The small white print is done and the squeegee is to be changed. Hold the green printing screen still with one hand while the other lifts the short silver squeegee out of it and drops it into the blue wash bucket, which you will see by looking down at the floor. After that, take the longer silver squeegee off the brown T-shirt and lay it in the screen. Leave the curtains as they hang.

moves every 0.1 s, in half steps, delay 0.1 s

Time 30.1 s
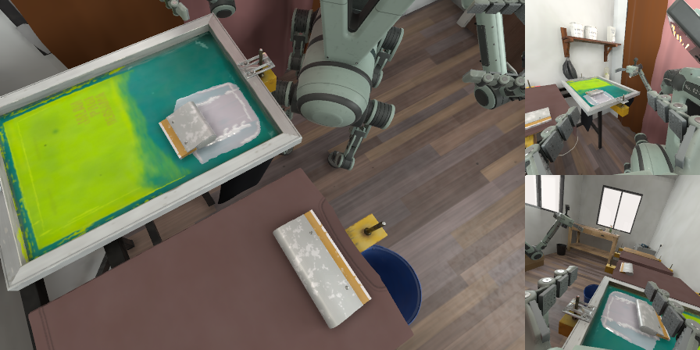C569 R476603383564507423423496436116e468667471 L589593346402507517515474595116e664663375

hold
R493508499501506501500 L487502502499498496500
R482520496503514503497 L469504503497494489500
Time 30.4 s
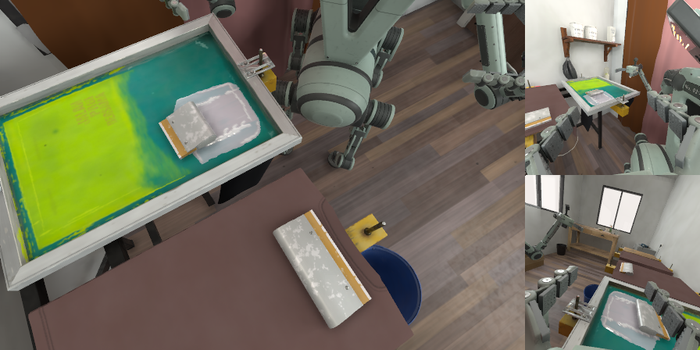C569 R476604383562508422422496437116e468667471 L588593346402508517514474596116e665662375

R469530495503522503500 L452504506496492484500
R462538493504528504494 L439506508494490480500
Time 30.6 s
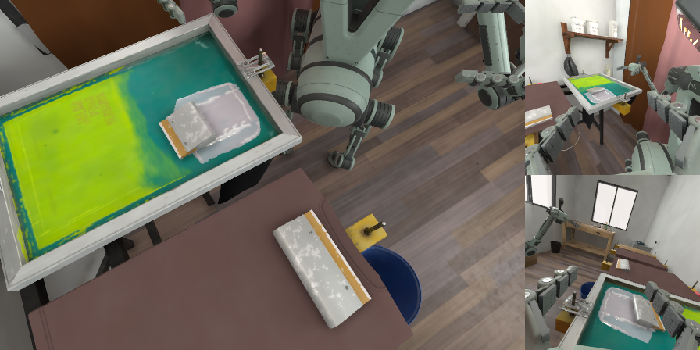C569 R472607382556509417417496444116e471669473 L582594347402514514510475596116e666659372

R458542495506532506500 L429508509494486477500
R455540495507534504494 L422508508494484475500e505444446
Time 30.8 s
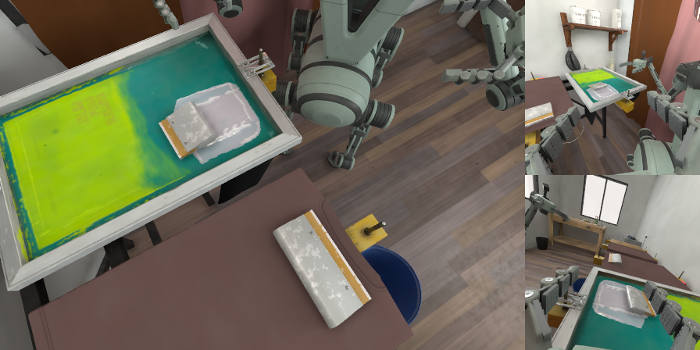C569 R468612382545512411411495454110e476671476 L574595348403523509503477597116e668654368

R453538493507534504500 L419510508494484475500e488438435
R450538493509534503500 L417512508496484476500e474438429
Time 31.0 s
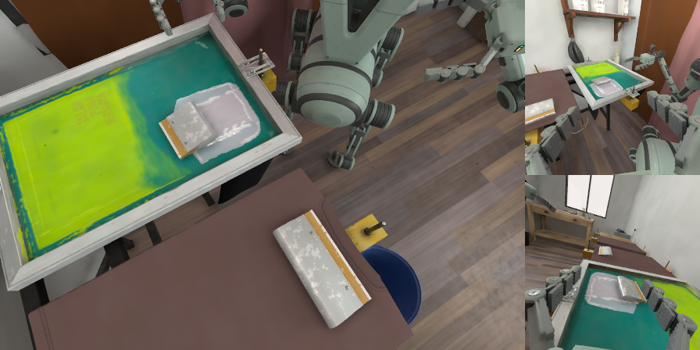C569 R462616381532515407406495466107e480672478 L565596349406534502495479598116e667647360

R450536493507534501500 L415512509497484477500e456438428
R449534492507534501495 L414512508496484479500e436442428
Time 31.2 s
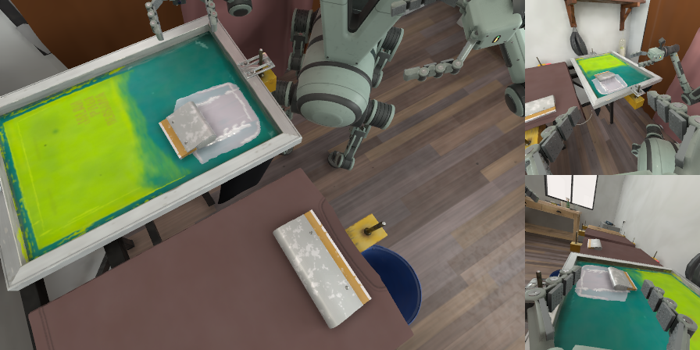C569 R457620380520518404402495479107e483673480 L556597350409542496487481597116e662640352

R449532495510534501500 L415514506496486482500
R449528495511534500496 L415516506497486483500
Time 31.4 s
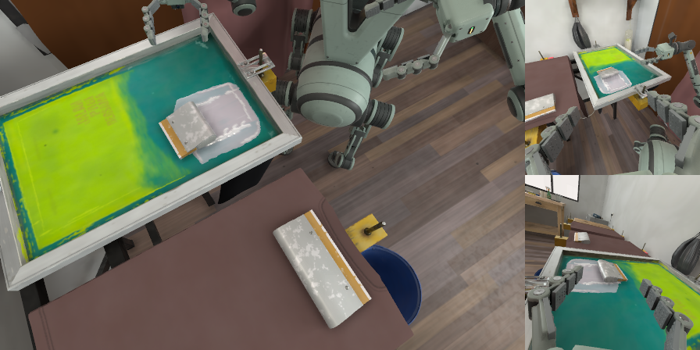C569 R451624380507521403400495492102e486673481 L546599350413549491481484597116e653634345

R446526495510534499500 L415516503498484484500
R445524496508534497497 L415518503500484486500
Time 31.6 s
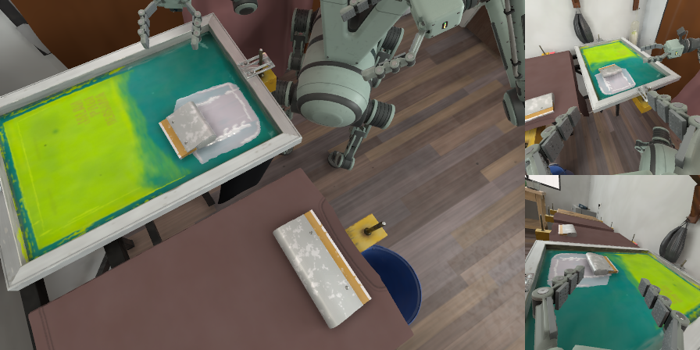C569 R445627379494525403400495505099e486673482 L537601351417554485474486596116e643629339

R445522496510532496500 L415520503498484487500
R443518495511532494500 L415522503497486489500
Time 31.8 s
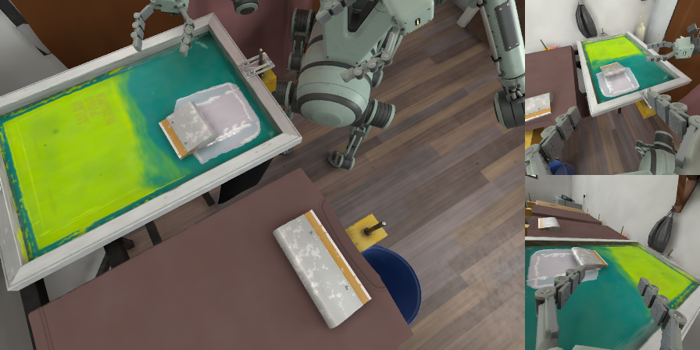C569 R439629378483529406402497517096e486673482 L527603351421558480468488594116e633625336

R442516496511534494500 L415524501497486492500
R442514496511534494495 L417526499497486494500
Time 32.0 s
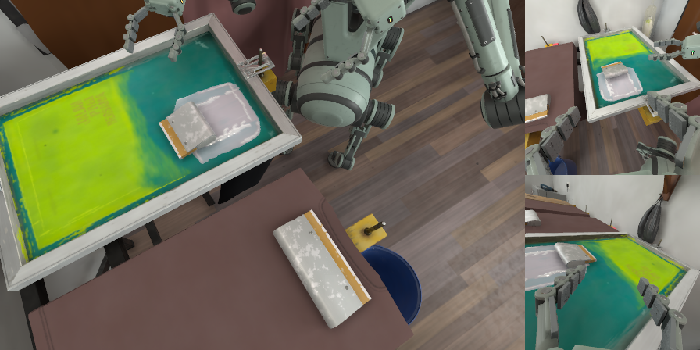C569 R432631378472534410404498530096e483672481 L518606351425561476462490592116e623622334

R441510498510532493500 L417526499496488496500
R438506498510532493496 L417530496497488497500
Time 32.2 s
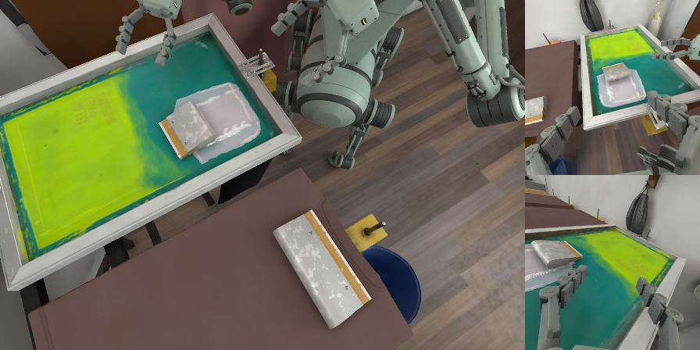C569 R425632377462538416409499541091e479671478 L509609351427562471458492590116e614620334

R438504498511532491500 L418532495496488499500
R438502498510532490500 L421536492494488500500
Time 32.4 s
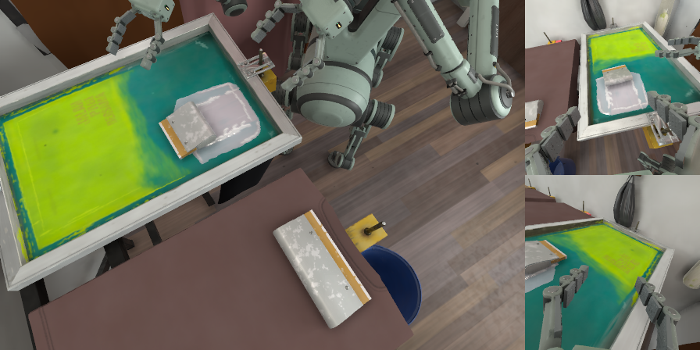C569 R418633377453543423415500552088e474670475 L500612350429562467453494588116e606620335

R436498499508532489500 L421536489494490503500
R434494499510530487495 L422540488494492503500
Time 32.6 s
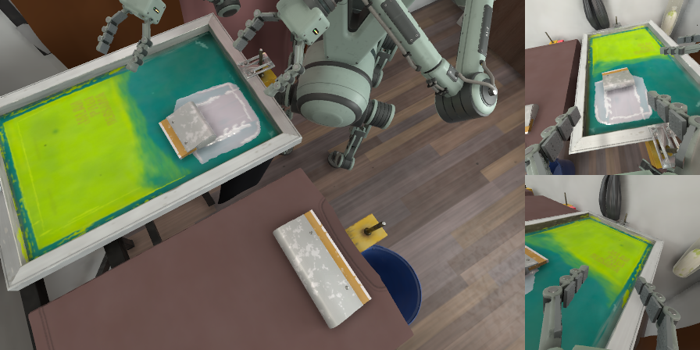C569 R411633377446548431422502562088e468667471 L491616349430561463450496586116e599620337

R431492499511530486500 L425544485493494504500
R432490501511530486496 L426544481493496504500
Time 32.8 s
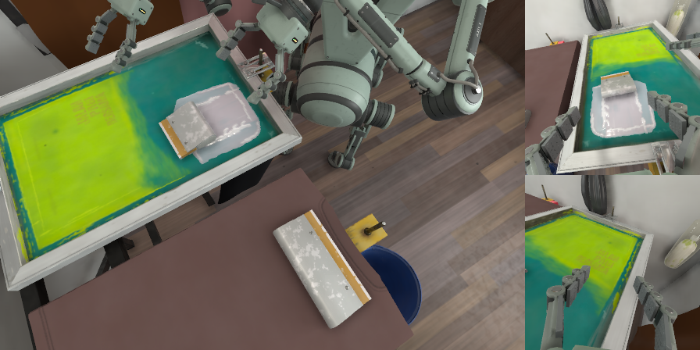C569 R403632377441554439430503571083e460662467 L483621347431560459447497585116e594621339

R434490502511528489500 L433544479493496504500
R438492503510526490500 L442542479
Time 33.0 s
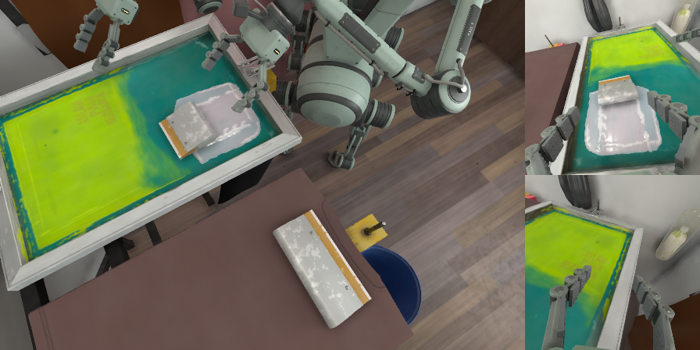C569 R396631377438559449438503579079e454656464 L475626345431558456446499584116e590623341

R452502503508524491500 L452538481497500503500
R467514502508520497500e470460507 L462532482497500503500
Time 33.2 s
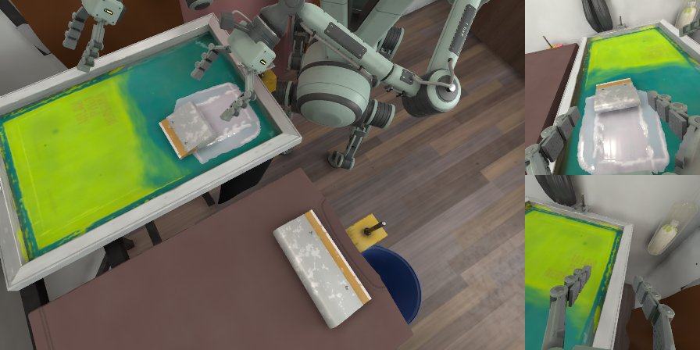C569 R390631377435563457446503584079e449651461 L470630343431557456446500584116e587624342

R482514502506512500500e480468520 L477522489
R494506503503504500497 L491508494
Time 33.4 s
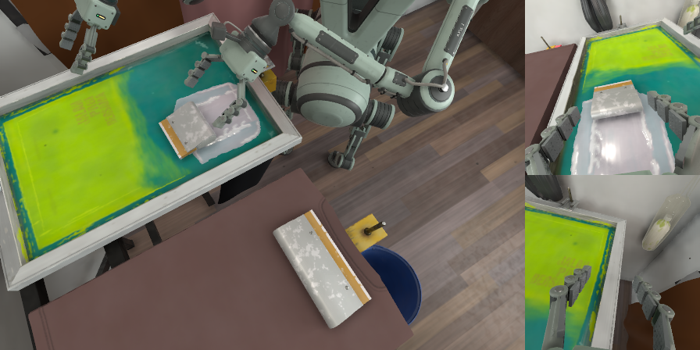C569 R388632377433564462451500587079e447647463 L467633341430556455446500584116e586626343

R500500500 L499500499
hold
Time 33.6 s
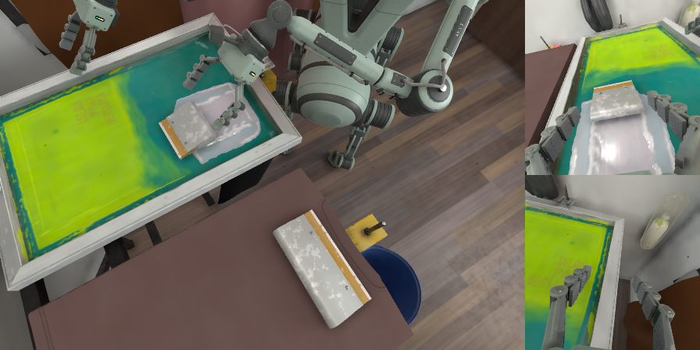C569 R388632378433564463451500587079e447647464 L467633341430556455446500584116e586626343

hold
hold
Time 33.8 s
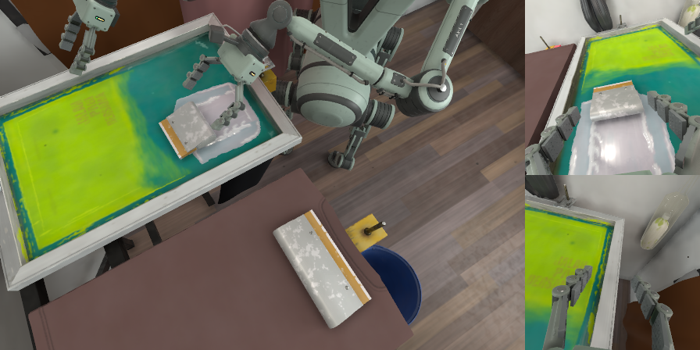C569 R388632378433564463451500587076e447647464 L467633341430556455446500584116e586626343

hold
R494518497 L490512496
R489534497500500500460 L482524490499502501500
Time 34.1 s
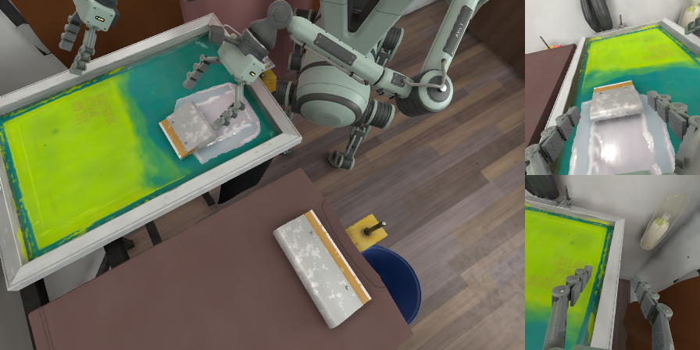C569 R387633377433564462451500587076e447648464 L466633341430556455446500584116e586626344

R489538497500500500460 L479530487
R494532497500500500460 L480530489
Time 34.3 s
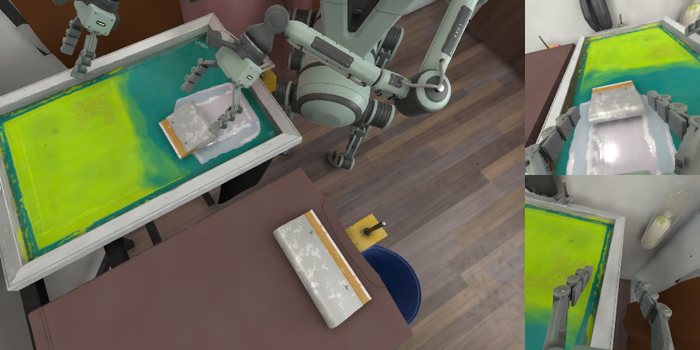C569 R386637377433564462451500587066e449650465 L464636339430555455447500584116e585627344

R497526500500500500460 L482528493500500500500e492496503
R500520500500500500460 L486526492e496482496
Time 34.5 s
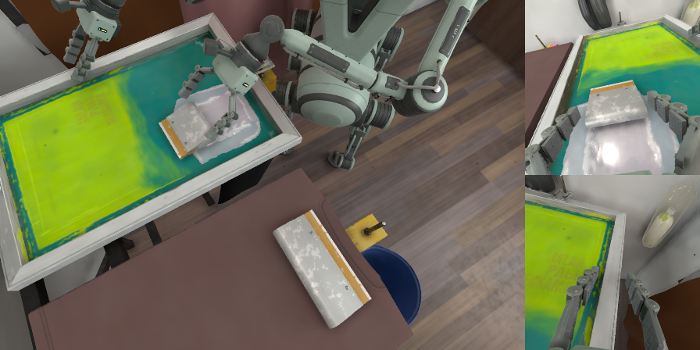C569 R385641377433564463451500587039e450651465 L462640338430555456447500585116e584627345

R501510501500500500467 L489520492e497488497
L491518494
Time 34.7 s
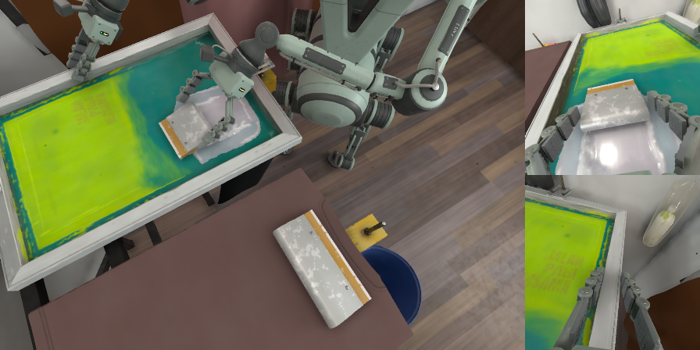C569 R385641377433564462451500587033e450651465 L460642337430555455446500584116e584626345

L493514496
L496510496
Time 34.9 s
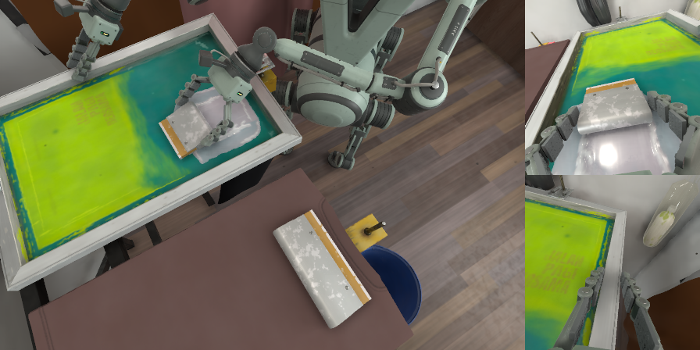C569 R385641377433564462451500587033e450651465 L459644337430555455446500584116e584626345

L497506497
hold
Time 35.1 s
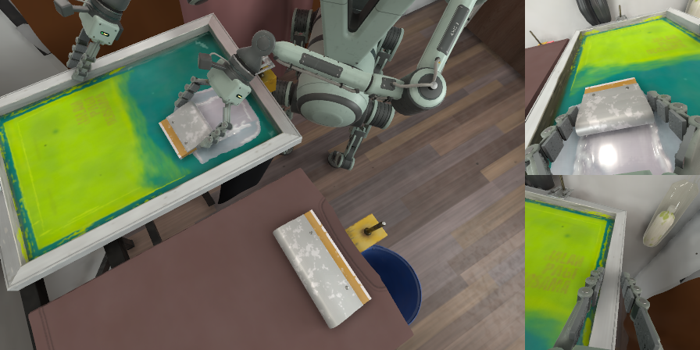C569 R385641377433564462451500587033e450651465 L459645337430555455447500584116e584627345

hold
L500502500500500500460
L500502500500500500460
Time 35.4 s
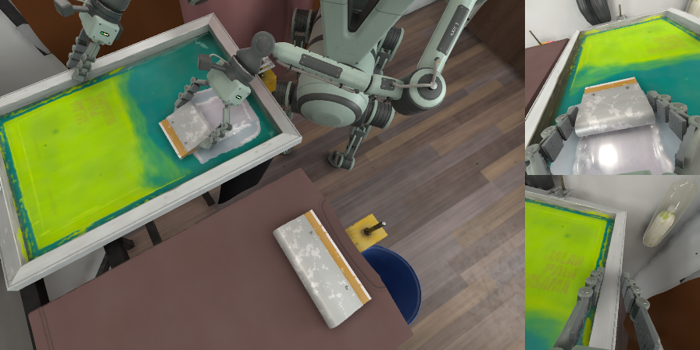C569 R385641377433564462451500587033e450651465 L459645336429555455447500585116e584627345

L500500500500500500460
hold
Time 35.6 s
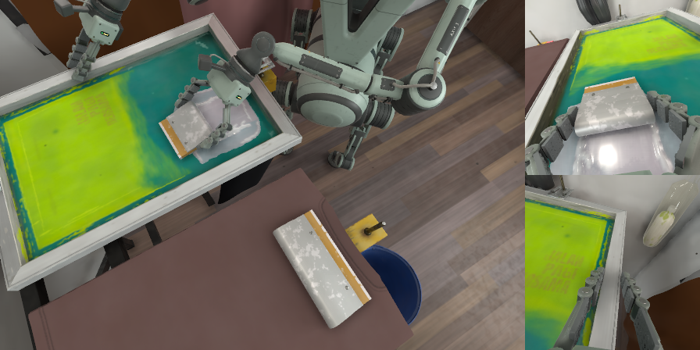C569 R385641377433564462451500587033e450652465 L459645337429555455447500585116e584627345

hold
L500500500500500500460
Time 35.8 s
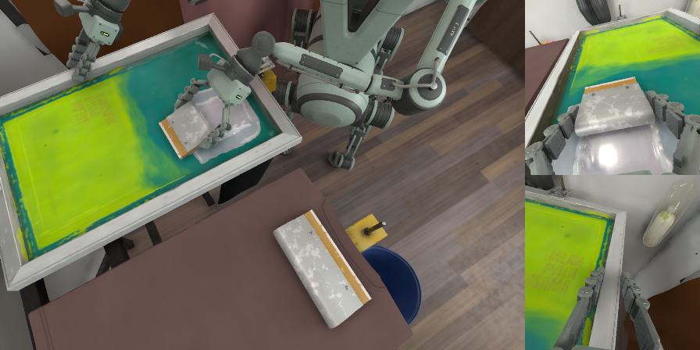C569 R385641377433564462451500587033e450651465 L459645337429555455447500584109e584627345

L500502500500500500490
L499502499500500500490
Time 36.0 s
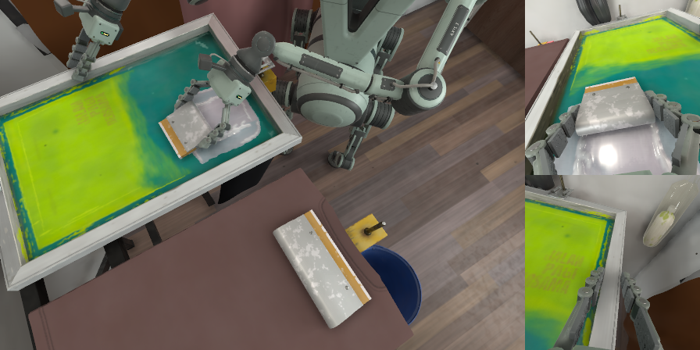C569 R385641377433564462451500587033e450652465 L459645337429555455447500585109e584627345

L499498499500500500490
L500482500
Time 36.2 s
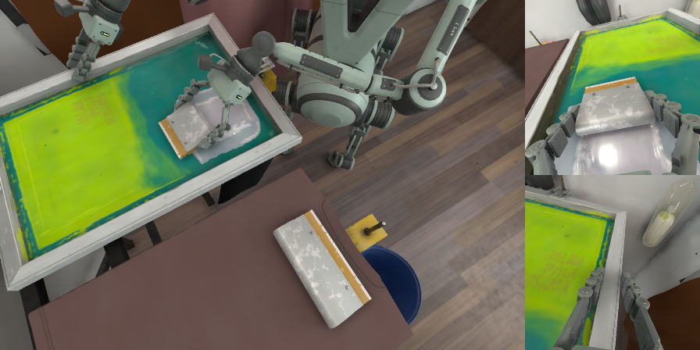C569 R385641377433564462451500587033e450652465 L459645336429555455447500584109e584627345

L500460500
L507440496
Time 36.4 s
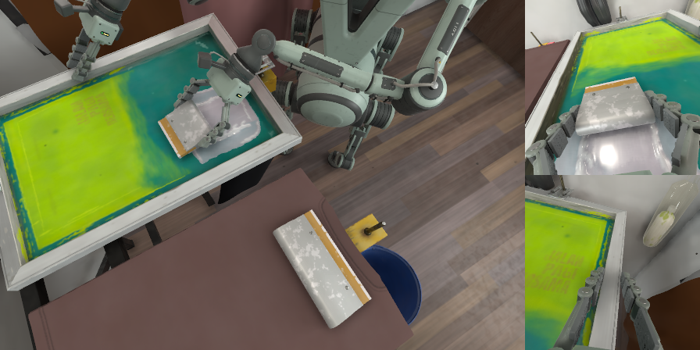C569 R385641377433564462451500587033e450652465 L459641336429555455446500584109e583625345

L518430490
L531440480
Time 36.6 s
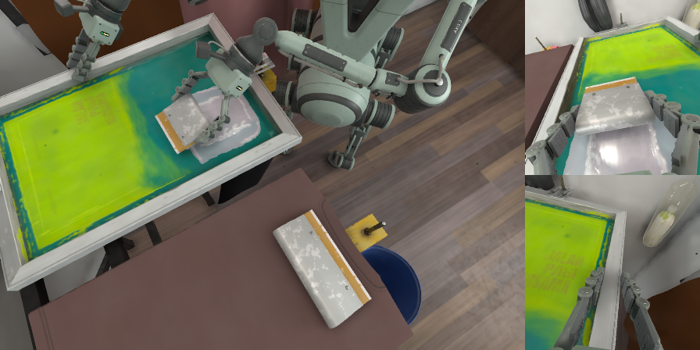C569 R385641377433564462451500587033e450652465 L461633335429555455447500585109e584621343

L537456474
L524476484
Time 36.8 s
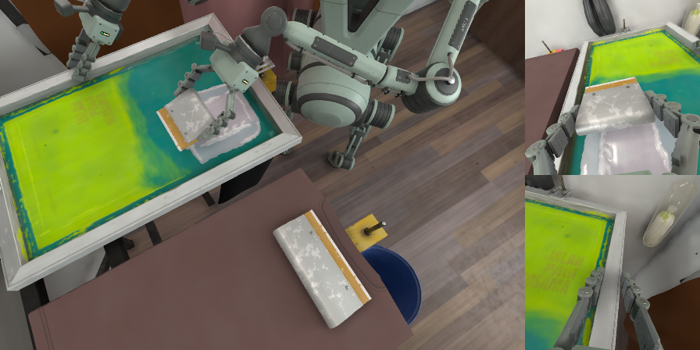C569 R385641377433564462451500587033e450652465 L465628333429555455447500585109e588619341

L507492496
hold
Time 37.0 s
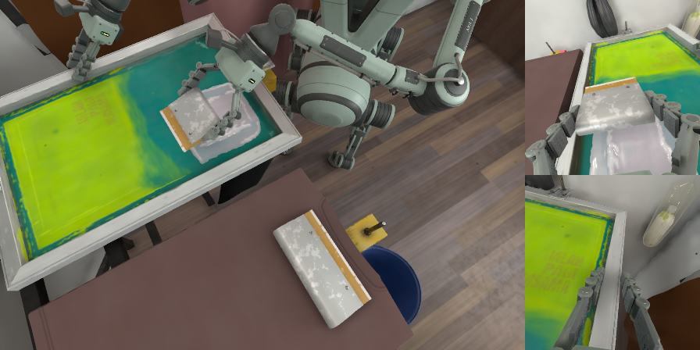C569 R385641377433564462451500587033e450652465 L466627332429555455447500585109e589618340

hold
hold
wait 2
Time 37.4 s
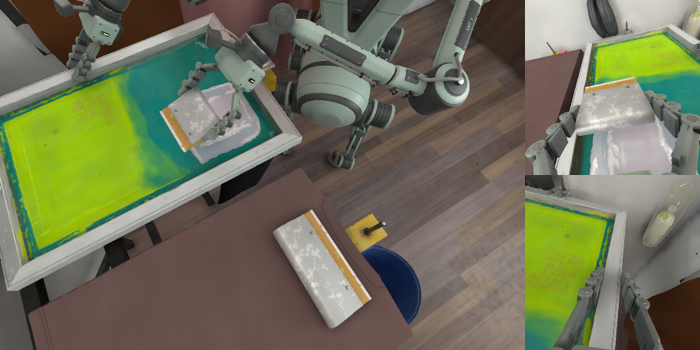C569 R385641377433564462451500587033e450652465 L466627332429555455447500585109e589618340

L528498500
L559496497
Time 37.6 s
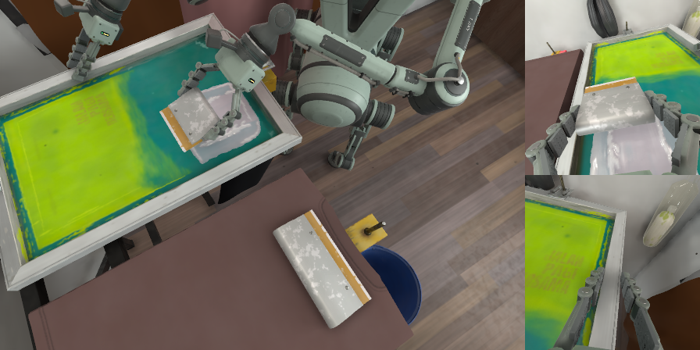C569 R385641377433564462451500587033e450652465 L469627332430555455446500584109e591619339

R501508499 L582494494500498500500
L593496496
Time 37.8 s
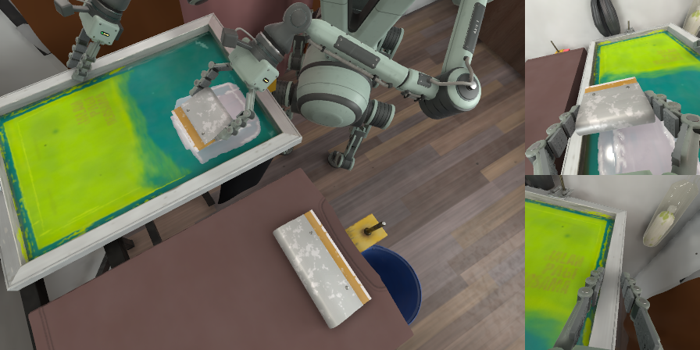C569 R385641377433564462451500587033e450652465 L478626331429554455446500584109e598620337

L600498495
L605498491e597504487
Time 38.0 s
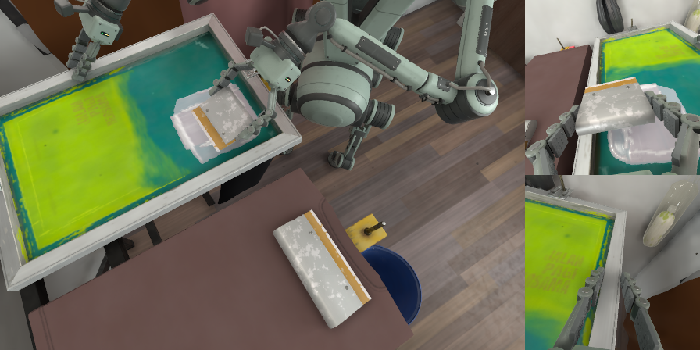C569 R385641377433564462451500587033e450652465 L489626331429554454446500584109e608622335

L606500489501498499500e600502492
L606504489e602504499
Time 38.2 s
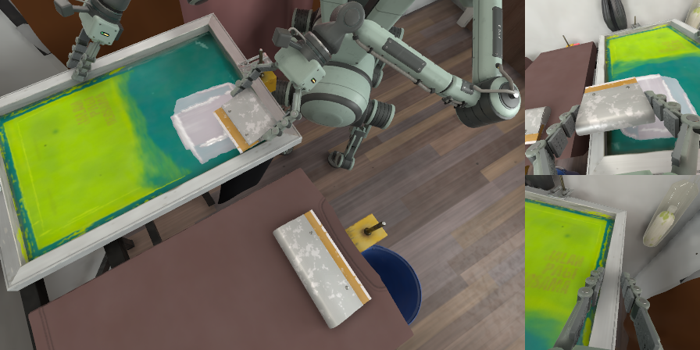C569 R385641377433564462451500587033e450651465 L501625330430555454445500584109e620622334

L605506485500498500500e605506508
L603508484500498500500e609504515
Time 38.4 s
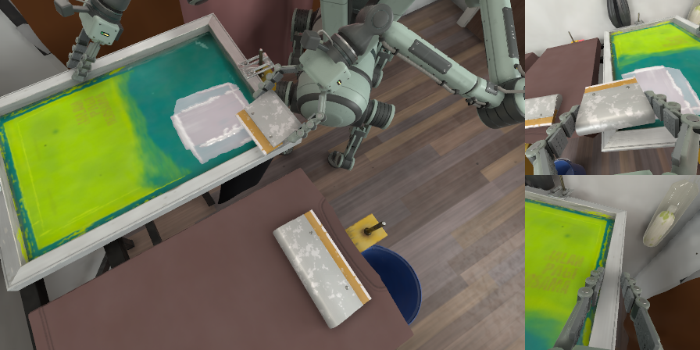C569 R385641377433564462451500587033e450652465 L512626328430554454445500583109e632623335

L605510482501498499500
L604514479501496499500
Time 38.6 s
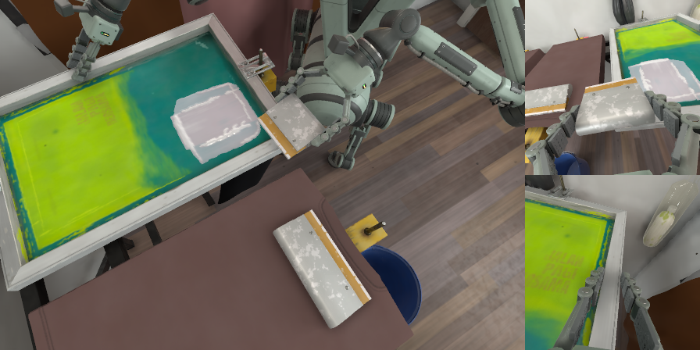C569 R385641377433564462451500587033e450652465 L524627327430554453444500583109e645623337

L603518478
L600520475
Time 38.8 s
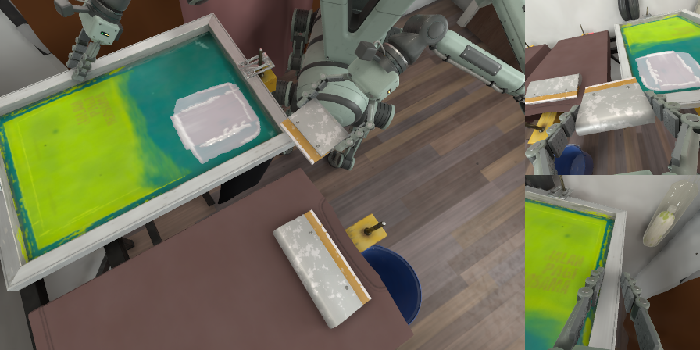C569 R385641377433564462451500587033e450652465 L535629324431555453443499582109e657624342

L600524472501498499500e615486563
L597528470501496499500e607478568
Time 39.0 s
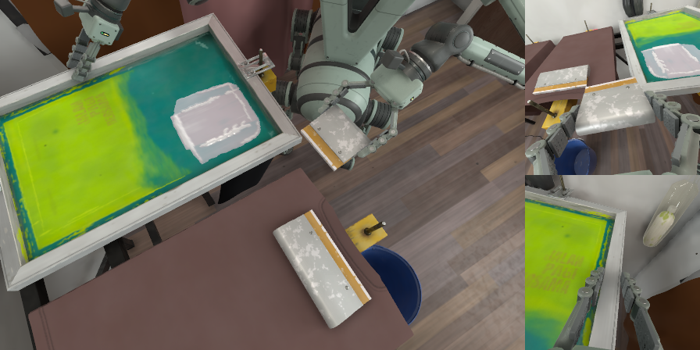C569 R385641377433564462451500587033e450652465 L547631321431555453443499582109e670622349

L593534468501496499500e595476571
L592538464501496499500e584476574
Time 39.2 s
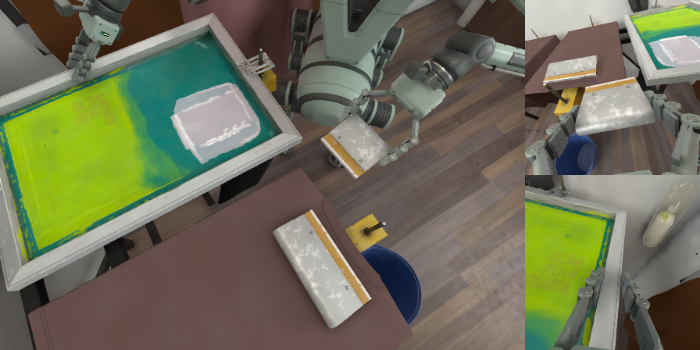C569 R385641377433564462451500587033e450652465 L557635318432555452442499581109e681620358

L589542461501494499500e573474572
L586546458501494499500e558472566
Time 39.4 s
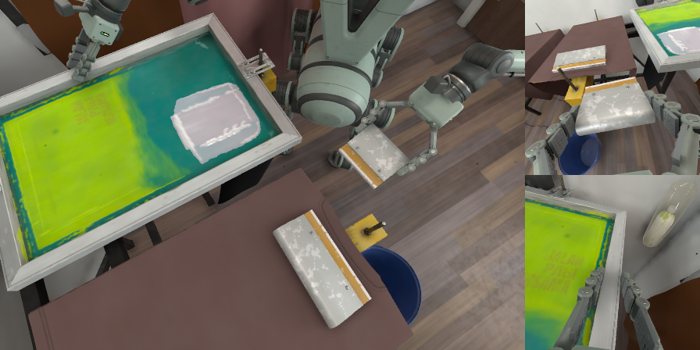C569 R385641377433564462451500587033e450652465 L567640313433556451440499580109e690617366

L580552456501494499500e547474558
L576556454501494499500
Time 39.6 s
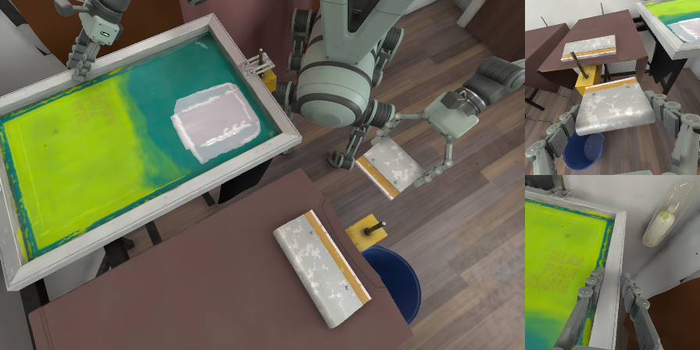C569 R385641377433564462451500587033e450652465 L576645308434556450439498579109e695614373

L572562453501492499500
L566566450501492499500
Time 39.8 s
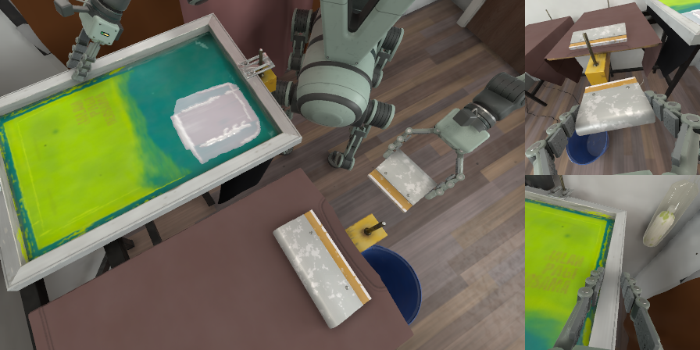C569 R385641377433564462451500587033e450652465 L585652303435556449437498577109e698612377

L559572449501492499500
L553574449500490497500
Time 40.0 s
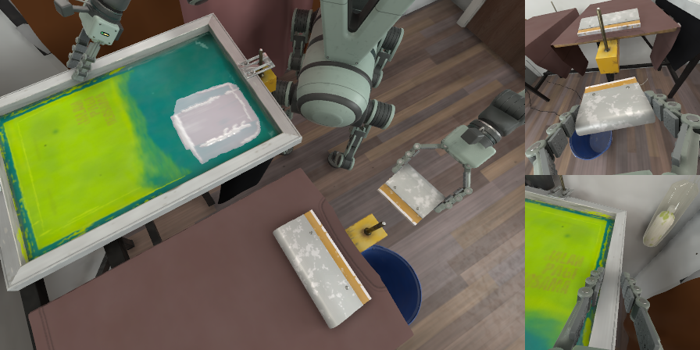C569 R385641377433564462451500587033e450652465 L591660297437557447435498576109e699613378

L548578449500490497500
L543578447501490499500
